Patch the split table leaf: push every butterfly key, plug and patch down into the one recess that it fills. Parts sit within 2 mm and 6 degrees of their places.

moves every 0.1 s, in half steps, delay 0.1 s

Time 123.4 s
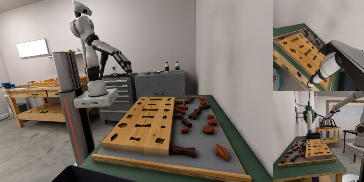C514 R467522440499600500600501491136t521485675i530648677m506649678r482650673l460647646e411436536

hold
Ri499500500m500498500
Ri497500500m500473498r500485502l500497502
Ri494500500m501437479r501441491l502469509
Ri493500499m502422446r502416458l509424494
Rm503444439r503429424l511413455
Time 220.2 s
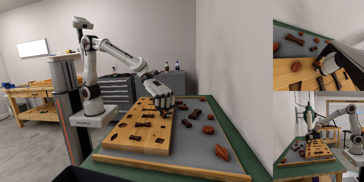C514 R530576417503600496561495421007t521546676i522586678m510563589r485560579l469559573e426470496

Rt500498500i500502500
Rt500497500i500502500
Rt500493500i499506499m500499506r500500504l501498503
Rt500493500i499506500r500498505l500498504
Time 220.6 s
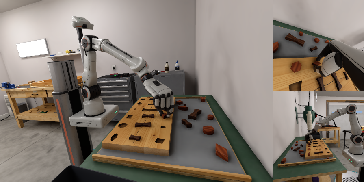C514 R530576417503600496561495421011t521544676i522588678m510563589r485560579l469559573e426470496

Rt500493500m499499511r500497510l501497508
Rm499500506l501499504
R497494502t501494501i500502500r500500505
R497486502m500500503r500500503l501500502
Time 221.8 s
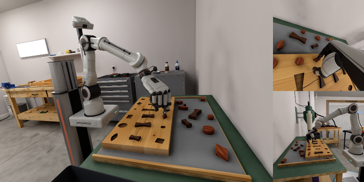C514 R526573423498600503560503420022t522536677i522596678m509561605r486557594l469556584e423470498

R498504501501500502500
hold
hold
hold
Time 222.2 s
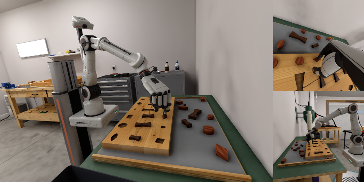C514 R526574423498600503560504420021t522536677i522596678m509561605r486557594l470555585e423470498

R504494503
R514482504500498500500
R540476503499494498500
R565480505497490499500
R584490506496488497500
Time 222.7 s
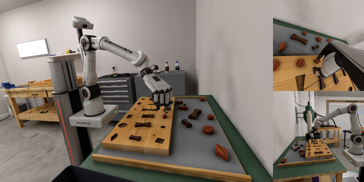C514 R530571424498600502562503421022t522536677i522596678m509561605r486557594l470555585e424470497

R593496508495486496500
R598498507496486493500
R598498507496488493500
R598500507496488493500
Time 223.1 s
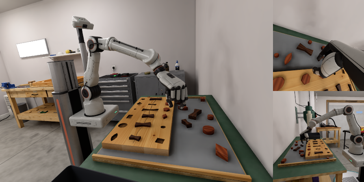C514 R547570425498600500569501427022t522536677i522596678m509561605r486557594l470555585e436474492

R592504506494486494500
R576514506496488493500
R555522504496492493500
R529524502
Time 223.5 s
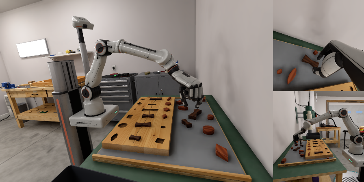C514 R570572426501600497576497435022t522536677i522596678m509561605r486557594l470555585e450481488

R510518501
R500508500
hold
hold
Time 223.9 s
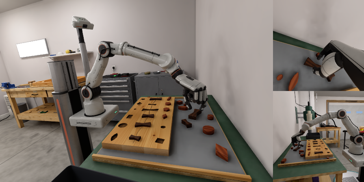C514 R574576427503600496577495436022t522536677i522596678m509561605r486557594l470555585e453484488

hold
hold
R497508499502500499500t500501500
R496516500t500505499i500496499m500500499r500500499l500500499
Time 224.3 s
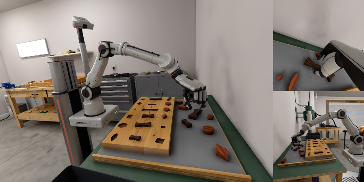C514 R574576427504600496577495436022t522536677i522596678m509561605r486557594l470555585e453483488

R496518500t500503500i500498500m500500501r500499500l501500500
R498514501t500505500i500496500
R500516500i500497500r500500501l500500501
R500518500t500504500i500495500
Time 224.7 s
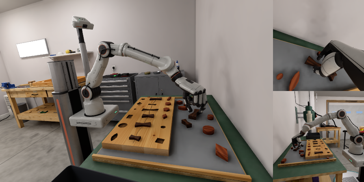C514 R574580427504600497577495436016t522541677i522594678m509561605r486557594l470555584e453484487

R498510501t499503500i500496500
Rt500503499i500498499m500501499r500500499l501500499
Rt500501500i500498500m500501500r500500499l501500500
Rt500502499i500497499m500500499l501500499
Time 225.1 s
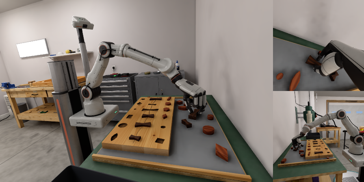C514 R574582427504600497577495436010t522545676i522589677m509562605r486557594l470555585e454485487

R497500499t500506499i500494499m500500497r500501497l500501497
Rt500503500i500498500m499500500r500500501l500500501
Ri500499501r500500501l500500501
R498498501t500499500i500501500
Rt500504498i500496498m500500498r500501497l500501498
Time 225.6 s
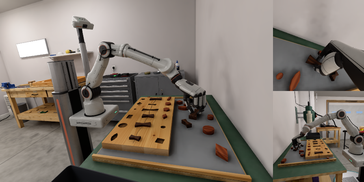C514 R574582427504600497577495436006t522547676i522587678m509562604r486557594l470555584e454485487

Rt501511497i502489497m500500495r500500496l501501496
Rt501512497r500500496
Ri501491498m500500495r500500496l501501496
Rm500500496r500500496l501501497
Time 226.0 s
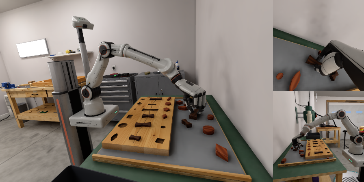C514 R574582427504600497577495436003t522549676i523584677m509562601r486557590l470556581e454485487

Ri501491497m500500496r500501496l501501497
Rm500500496r500501496l500501497
Rm500500496r500501496l500500497
R498496501m500500496r500501496l500501497
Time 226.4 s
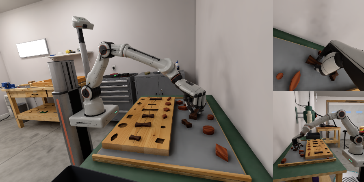C514 R574582427504600497577495436003t522549676i523584677m509563596r486558586l470558577e454485487

R498484501m500500496r499501496l500501497
R498466501499502498500m500501496l500501497
R490446503499506498500m500501497r499502498l500501498
R479438507500510500500
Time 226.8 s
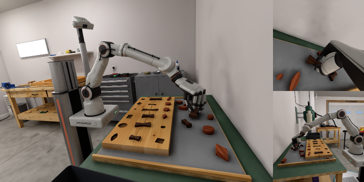C514 R574579427504600497576494436003t522549676i523584677m509563591r486559581l469559573e453484487

R459450513501520502500
R443472518501530502500
R436488522500536500500
R436496522499536503500
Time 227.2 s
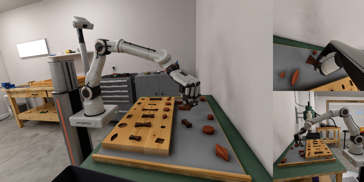C514 R566569429504600496566494425004t522549676i523584677m509564590r485560580l469560572e446478492

R436500522500536504500
R436500522500536504500
R435500522499536503500
R435500522501536502500
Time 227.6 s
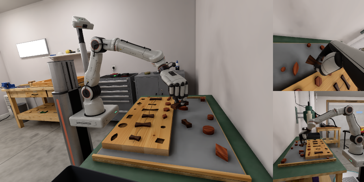C514 R553569434503600495543494410004t522549676i523584677m509564590r485560580l469560572e438474497

R435500522502536503500
R434500521500536504500
R435502522500536504500
R435502522502536503500
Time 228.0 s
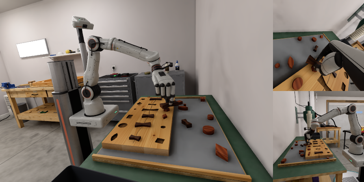C514 R539569439503600495518494402004t522549676i523584677m509564590r485560580l469560572e432472501

R436500522502536503500
R435500520502536503500
R435502522502536503500
R436506522502534503500
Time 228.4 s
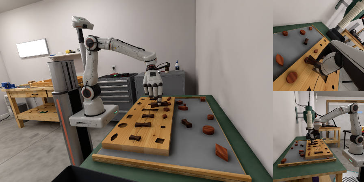C514 R525569443501600495491495401004t522549676i523584677m509564590r485560580l469560572e428470503

R450516516500528504500
R463524511502520503500
R479524507502512503500
R489516501
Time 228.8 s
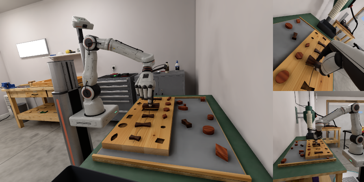C514 R514572447500600495470495405004t522549676i523584677m509564590r485560580l469560572e426470504

R497508499
hold
hold
hold
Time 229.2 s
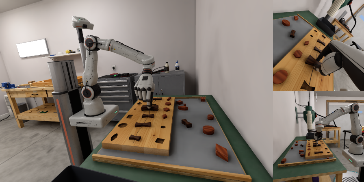C514 R513574447499600495468495405004t522549676i523584677m509564590r485560580l469560572e427470504

hold
R498502501
R500504500499500503500
R500506500
R500506500500500500500
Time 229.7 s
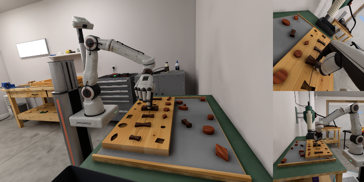C514 R513575447497600495468494405004t522549676i523584677m509564590r485560580l469560572e428470504

R498506501
R498506501
hold
hold
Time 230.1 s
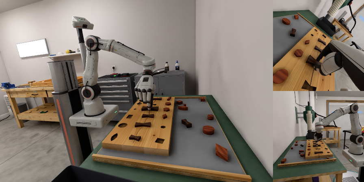C514 R513576447498600495468494405003t522549676i523584677m509564590r485560580l469560572e429470504

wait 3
Rt501505499i501495499
Rt499500500i500499500
Rt500499500i500501500
Rt500498500i500501500
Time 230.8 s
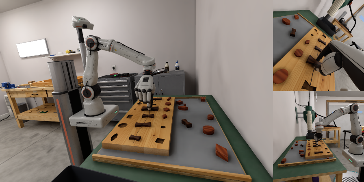C514 R513576447498600495468495405005t522549676i523585678m509564590r485560580l469560572e429470504

Rt500498500i500502500
Rt500497500i499502500
Rt500492501i499506500m500498504r500499502l501497503
R497500499t500490501i499506500m500496506r500497509l500498504
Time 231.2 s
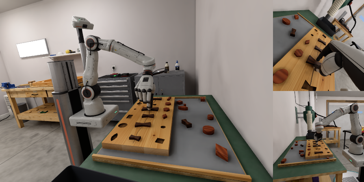C514 R513576447498600495468495405008t522547676i522588678m509564590r485560580l469560572e429470504

Rt500489501m500499510l501497508
Rt500491501m500500506r500499505l500500505
Rt500493500i500501500m500500504r500500503l501499503
Rt500494501m500500503r500500503l500500502
